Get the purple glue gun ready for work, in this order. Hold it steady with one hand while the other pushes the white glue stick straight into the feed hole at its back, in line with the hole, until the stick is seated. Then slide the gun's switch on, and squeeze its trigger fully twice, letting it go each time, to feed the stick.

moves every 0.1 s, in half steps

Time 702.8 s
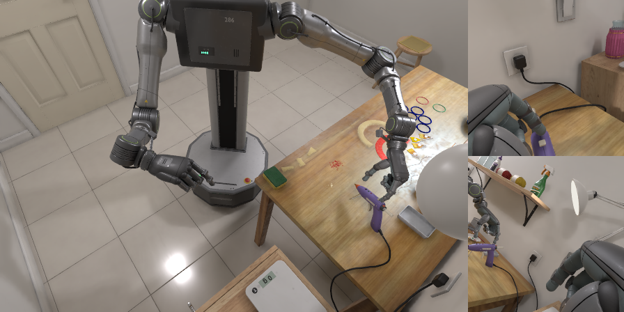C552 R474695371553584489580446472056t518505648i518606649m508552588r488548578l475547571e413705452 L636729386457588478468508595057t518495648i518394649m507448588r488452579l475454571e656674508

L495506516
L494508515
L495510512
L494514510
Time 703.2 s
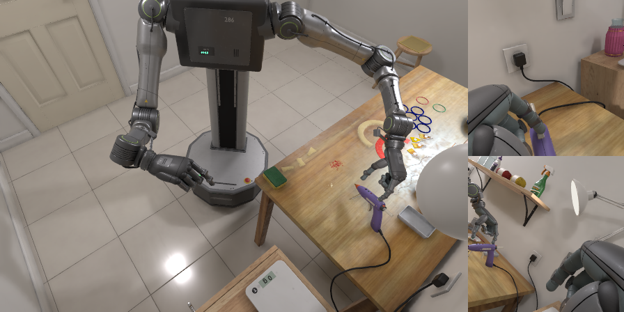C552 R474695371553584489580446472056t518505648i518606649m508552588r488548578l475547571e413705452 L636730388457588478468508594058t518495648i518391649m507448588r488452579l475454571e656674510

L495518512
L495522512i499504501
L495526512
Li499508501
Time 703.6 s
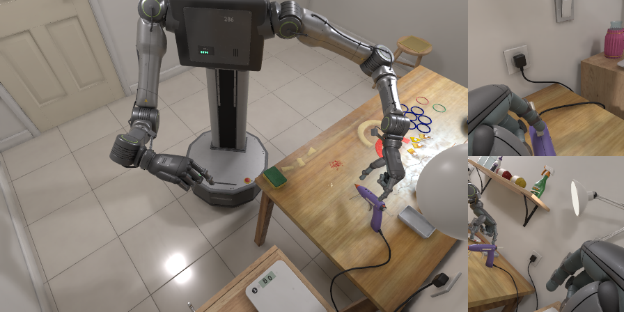C552 R474695371553584488580446473056t518505648i518606649m508552588r488548578l475547571e413705452 L635731389458587476468511594060t518496648i519387649m507448588r488452579l475454571e656675511

L498524508i498510501
L498522505i498512501
Li497512501
Li497511501
Li497511501
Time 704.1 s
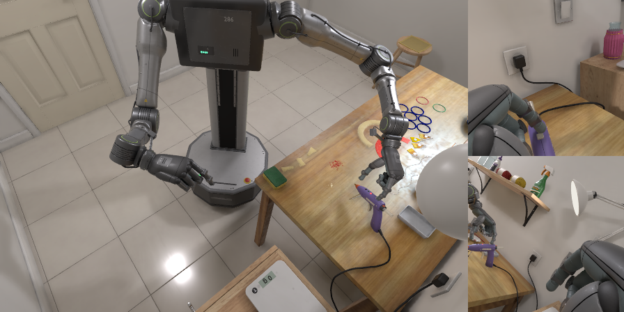C552 R474695371553584488580446472056t518505648i518606649m508552588r488548578l475547571e413705452 L635732389458587475469512594058t518496648i519391649m507448588r488452579l475454571e655676512

L501514502t500503500i496507501
L502502499t500507500i496503501
L503488494t500510500i496498501
L506476490508500502500t500509500i496494501
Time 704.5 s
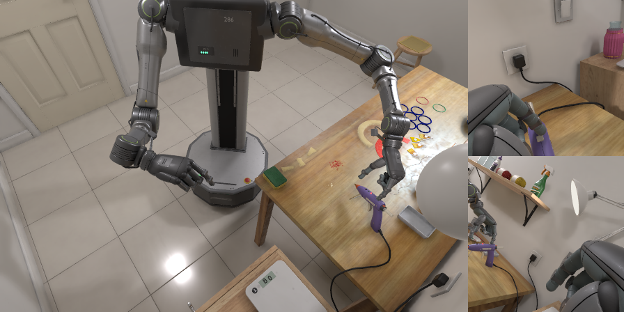C552 R474695371553584489580446472056t518505648i518606649m508552588r488548578l475547571e413705452 L635731389458587476469510594066t518504648i517393651m507448588r488452579l475454571e656675511

L508466486i496490499
L506456485i498490498
L506458490501500502500i502495499
L517472502492502507500i503498500
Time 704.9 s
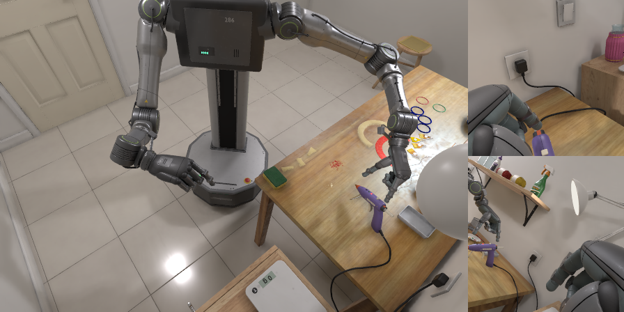C552 R474695371553584489580446472056t518505648i518606649m508552588r488548578l475547571e413705452 L637725386457587478469509595075t518507648i516382649m507448588r488452579l475454571e657670508

L531488510484504513500
L541502516479506516500
L544508514479504516500i501500500
L540512510479504516500
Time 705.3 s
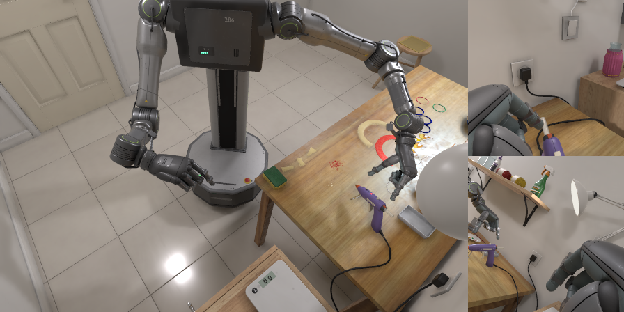C552 R474695371553584489580446472056t518505648i518606649m508552588r488548578l475547571e413705452 L643725387448580470471516594075t518508648i518382649m507448588r488452579l475454571e658669511

L537520505477504517500
L533530498476506518500
L531540490474506519500
L525552479472506520500
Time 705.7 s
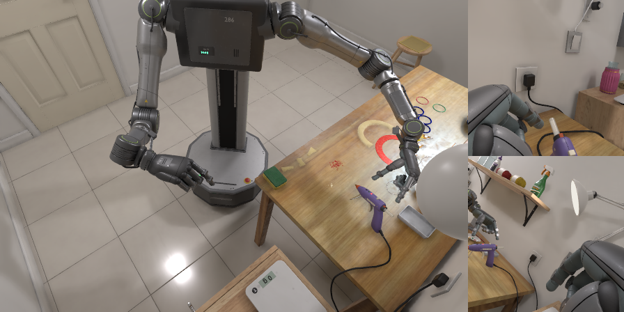C552 R474695371553584488580446472056t518505648i518606649m508552588r488548578l475547571e413705452 L648729387440571463471525593075t518508648i518381649m507448588r488452579l475454571e654678510

L519560472474506519500
L510560469476504518500
L507556471478504514500
L503540480485502510500
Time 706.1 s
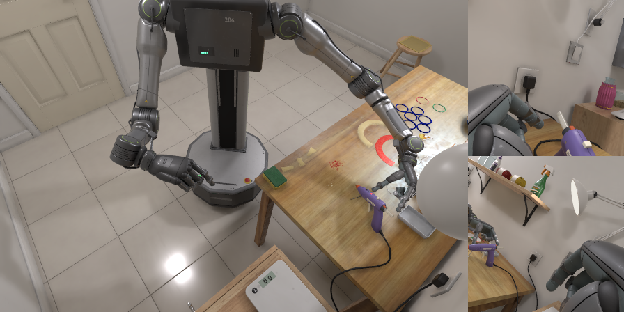C552 R474695371553584488580446472056t518505648i518606649m508552588r488548578l475547571e413705452 L651739381431557455471535589075t518508648i518381649m507448588r488452579l475454571e644693498

hold
hold
hold
hold
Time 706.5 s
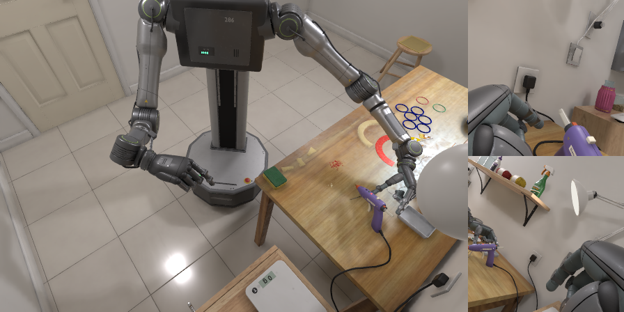C552 R474695371553584488580446472056t518505648i518606649m508552588r488548578l475547571e413705452 L651742379430554454470537588075t518508648i518381649m507448588r488452579l475454571e641695493

L487506493i500501500
L475516484499500498500t500496500i500504500
L467522477i500504500
L468522479t500496500i500504500
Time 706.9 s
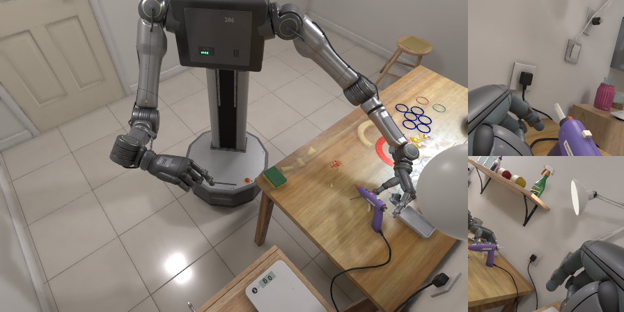C552 R474695371553584489580446472056t518505648i518606649m508552588r488548578l475547571e413705452 L648744377430554454471537588070t518504648i518385649m507448588r488452579l475454571e639697491

L470520482t500497500i500504500
L472516486t500497500i500504500
L477514487t500497500i500504500
L478512489t500497500i500504500
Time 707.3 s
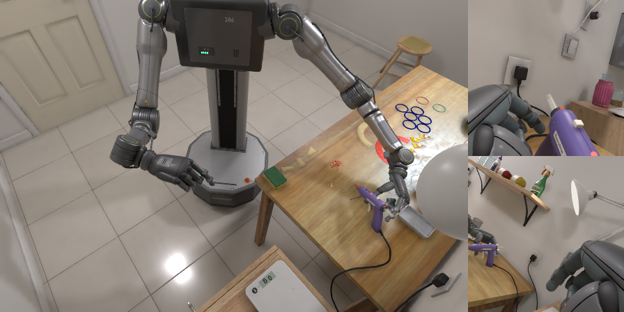C552 R474695371553584489580446472056t518505648i518606649m508552588r488548578l475547571e413705452 L643748374430554454471537588063t518500649i518391650m507448588r488452579l475454571e636700489

L486506492t500497500i500504500
Li500504500
Lt500498500i500504500
L498496501t500498500i500504500
Lt500498500i500504500
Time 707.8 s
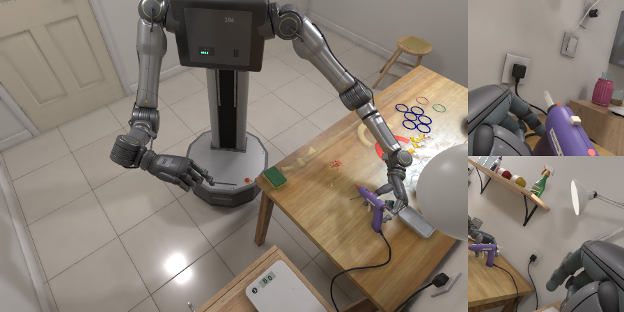C552 R474695371553584489580446472056t518505648i518606649m508552588r488548578l475547571e413705452 L642749372430554454471537588056t518497649i518397649m507448588r488452579l475454571e635701487

Lt500498500i500504500
L498496501t500498500i500504500
L500494500t500498500i500504500
Lt500498500i500504500
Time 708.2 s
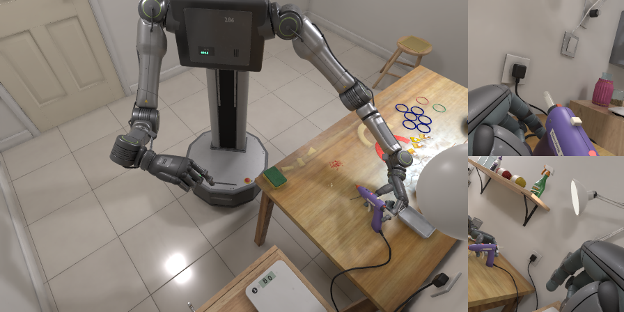C552 R474695371553584489580446472056t518505648i518606649m508552588r488548578l475547571e413705452 L642749372430554454471537588051t518494649i518402649m507448588r488452579l475454571e635701487

Lt500497500i500504500
L498496501i500505500
Lt500497500i500505500
L498496501t500497500i499500500
